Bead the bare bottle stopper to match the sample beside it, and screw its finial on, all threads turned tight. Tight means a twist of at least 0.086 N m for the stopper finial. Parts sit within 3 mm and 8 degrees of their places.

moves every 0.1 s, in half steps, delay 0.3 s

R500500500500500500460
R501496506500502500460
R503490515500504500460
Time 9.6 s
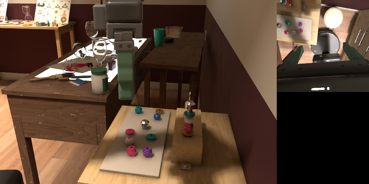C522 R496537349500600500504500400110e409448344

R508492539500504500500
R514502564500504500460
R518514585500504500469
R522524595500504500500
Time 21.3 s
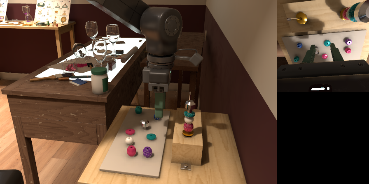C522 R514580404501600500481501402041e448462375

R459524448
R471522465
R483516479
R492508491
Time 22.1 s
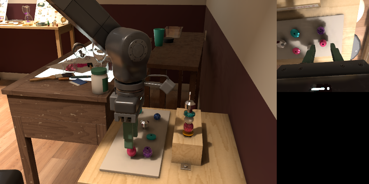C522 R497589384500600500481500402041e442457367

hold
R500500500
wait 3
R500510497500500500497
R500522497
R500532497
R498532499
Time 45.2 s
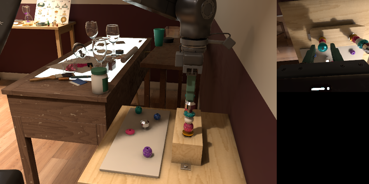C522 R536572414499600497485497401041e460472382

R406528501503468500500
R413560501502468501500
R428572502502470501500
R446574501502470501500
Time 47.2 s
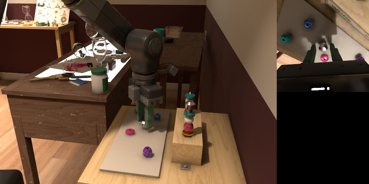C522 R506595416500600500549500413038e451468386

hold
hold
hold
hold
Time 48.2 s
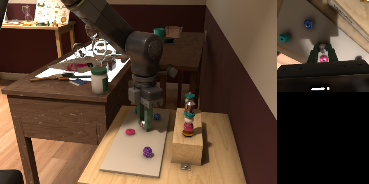C522 R506596416500600500555500416024e451469387

R515456497500464500500
R522450497500464500500
R528448496500464500500
R532448497500464500500
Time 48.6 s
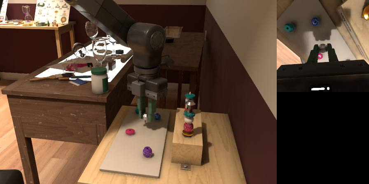C522 R508588416500600500577500436024e449466383

R535450497500464500500
R536452495500464500500
R539454495500464500500
R544456496500464500500
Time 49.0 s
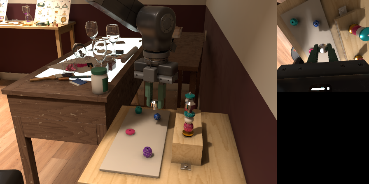C522 R514579415500600500590500456024e448465381

R545460494501464498500
R544468496501464498500
R541474496500464500500
R538482496500464500500
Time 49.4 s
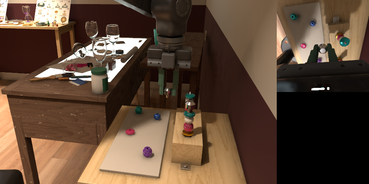C522 R523569415499600500598501482024e450465379

R534488496500464500500
R528494496500464497500
R521498496500464497500
R515500497500464500500
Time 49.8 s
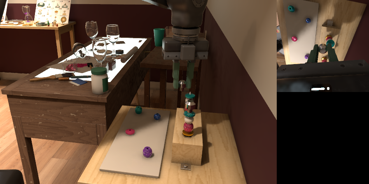C522 R532565414499600500600501509024e455467379

R510502497500466500500
R504500498501480498500
hold
R497498498500498500500
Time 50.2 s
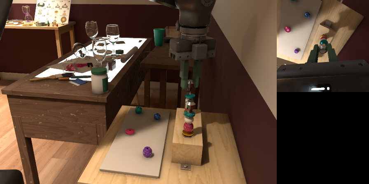C522 R536565414500600500594500535024e458469380

hold
hold
hold
R498500499
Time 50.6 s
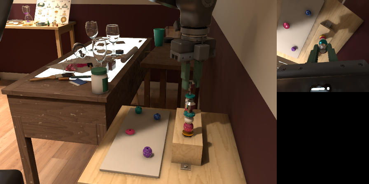C522 R537565414500600500591500541024e458470380

R498504499
R498506499
R498506499
R498506499
R497506498
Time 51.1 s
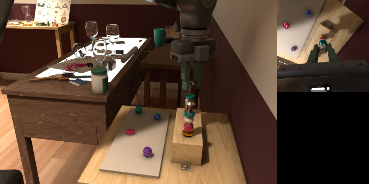C522 R537566414500600500591500541024e459470380

hold
hold
R498500499500544500500
R498500499502588501500
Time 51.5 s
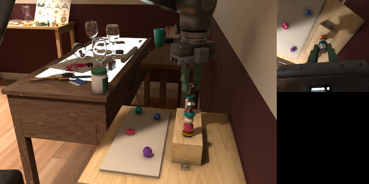C522 R537567414500600500591500541024e459470380

R498500499502606501500
R498500499500606500500
R498500499500606500500
R500500497500608500500
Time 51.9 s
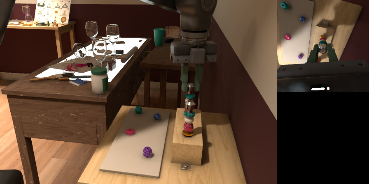C522 R537567414500600500600500501024e459470380

R500500497500608500500
R498500496500606500500
R497500498500606500500
R497500498500606500500
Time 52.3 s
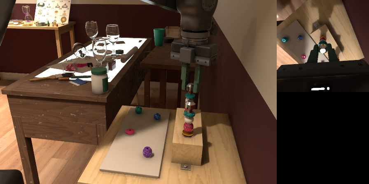C522 R537567414500600500564500423024e459471380

R497500498500606500500
R498500496500608500500
R498500496500608500500
R497500498500606500500
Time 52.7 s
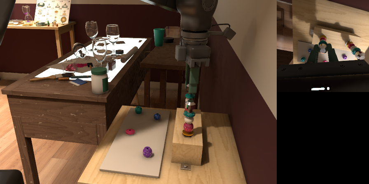C522 R537567414500600500502500400024e459470380

R497500498500606500500
R497500498500606500500
R497500498500608500500
R497500498500608500500
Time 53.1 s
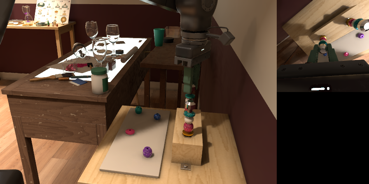C522 R537567414500600500430501428024e459470380

R497500498500606500500
R497500498502606501500
R497498498502606501500
R497500498500600500511
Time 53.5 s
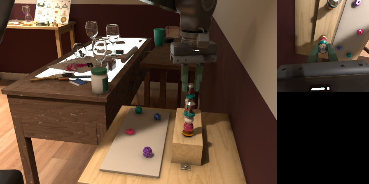C522 R537567414501600500400501499024e459470380

R497500500500564500500
hold
hold
R500498497500492500500
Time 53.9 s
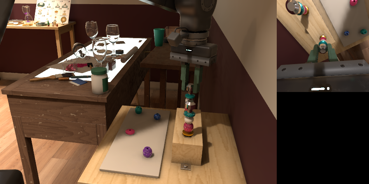C522 R537567414501600500425501566024e459470380

R498496496500454500500
R498496499500412500500
R498498499500390500500
R498498499500386500500
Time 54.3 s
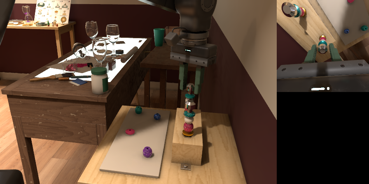C522 R537568414500600500424500565035e459470380

R498498499500386500500
R498498499500386500500
R498498499500386500500
R500498497500386500500
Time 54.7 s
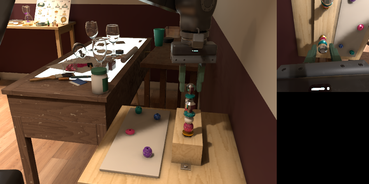C522 R537567414500600500400500491035e459470380

R500498497500386500500
R497498498500386500500
R497498498500388500500
R498498499500388500500
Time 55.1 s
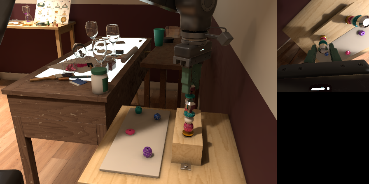C522 R537567414500600500440500420035e459470380

R498498499500386500500
R498498499500386500500
R497498498500386500500
R500498497500386500500
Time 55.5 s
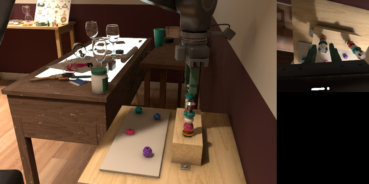C522 R537567414500600500519500402035e459470380

R500498497500386500500
R498498499500386500500
R497498498500386500500
R497498498501386498500
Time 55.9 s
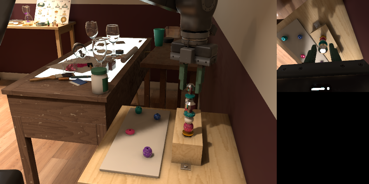C522 R537567414500600500591500458035e459471380

R498498499501386498500
R498498499500388500500
R498498499500388500500
R498498499500386500500
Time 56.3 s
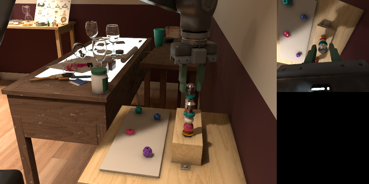C522 R537567414500600500596500530035e459470380

R497498498501386498500
R497498498501386498500
R500498497500386500500
R500498497500394500500
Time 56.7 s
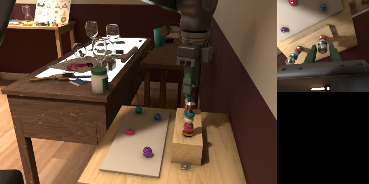C522 R537567414500600500542500591035e459471380

R498498499500432500500
hold
hold
R500498497500500500475
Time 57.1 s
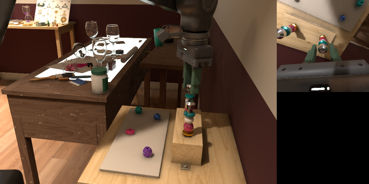C522 R537567414500600500464500593035e459470380

hold
hold
hold
hold
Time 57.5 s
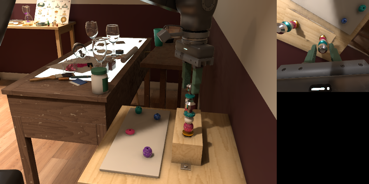C522 R537567414500600500462500592033e459470380

hold
R497498498501548498500
R497500498501594498500
R498500499500612500500
R498500499500612500500
R498500499500614500500
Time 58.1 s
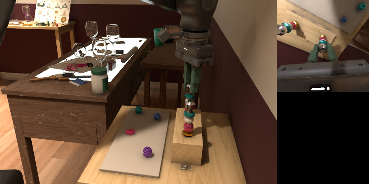C522 R537567414500600500474500597024e459470380

R498500499500614500500
R498500499500614500500
R498500499500614500500
R498500499501614498500
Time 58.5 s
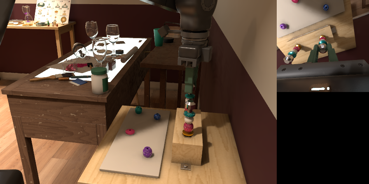C522 R537567414500600500554500584024e459470380

R498500499501614498500
R498500499500614500500
R498500499500614500500
R498500499500614500500
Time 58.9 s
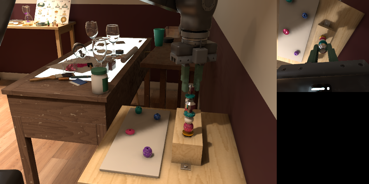C522 R537567414500600500600500506024e459470380

R498500499501612498500
R498500499501612498500
R498500499500614500500
R498500499500614500500
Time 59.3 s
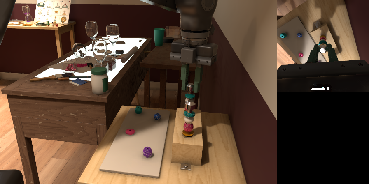C522 R537567414500600500571500430024e459470380

R498500499500614500500
R497500498501614498500
R497500498501614498500
R498500499500614500500
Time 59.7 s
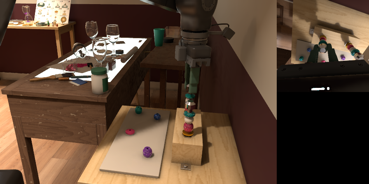C522 R537567414500600500506500400024e459471380

R498500499502614501500
R498500499502614501500
R497500498501614498500
R497500498500614500500
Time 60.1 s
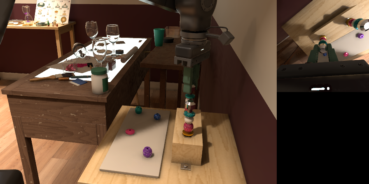C522 R537567414500600500430500429024e459471380

R498500499500614500500
R498500499500614500500
R497500498500606500511
R497500498501566498500
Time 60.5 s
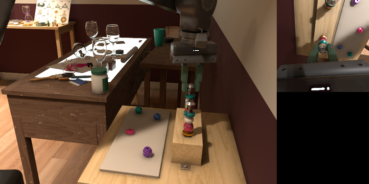C522 R537567414500600500400500504024e459470380

R497500498500526500500
R498500499500504500500
hold
hold
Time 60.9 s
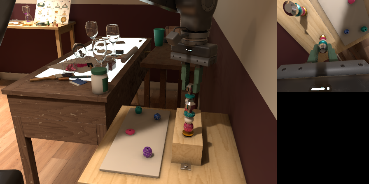C522 R537567414500600500426500568024e459470380

R497496498500492500500
R497498498500454500500
R498498499500412500500
R498498499500390500500
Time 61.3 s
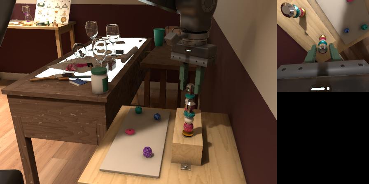C522 R537568414500600500428500569035e459471380

R498498499502386501500
R498498499502386501500
R500498497500386500500
R498498496501386498500
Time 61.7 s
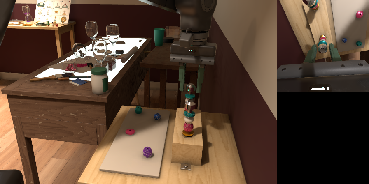C522 R537568414500600500403500522035e459471380

R497498498500386500500
R498498499500386500500
R498498499500386500500
R498498499500388500500
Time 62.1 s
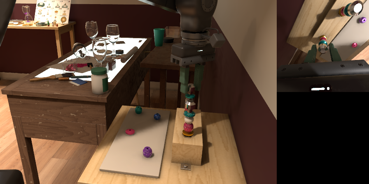C522 R537568414500600500425500434035e459470380

R498498499500388500500
R498498499500386500500
R498498496500386500500
R498498496500386500500
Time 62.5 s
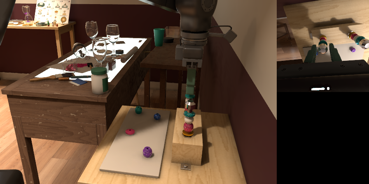C522 R537568414500600500498500400035e459471380

R498498499500386500500
R498498499500386500500
R498498499500386500500
R497498498500386500500
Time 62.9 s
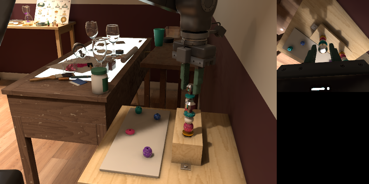C522 R537568414500600500566500425035e459470380

R498498499500386500500
R498498499501386498500
R498498499501388498500
R497498498500388500500
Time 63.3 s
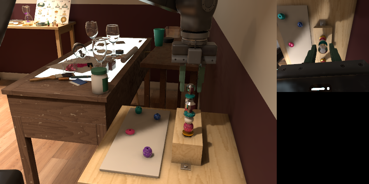C522 R537568414500600500600500498035e459471380

R498498499500386500500
R500498497500386500500
R500498497500386500500
R497498498500386500500
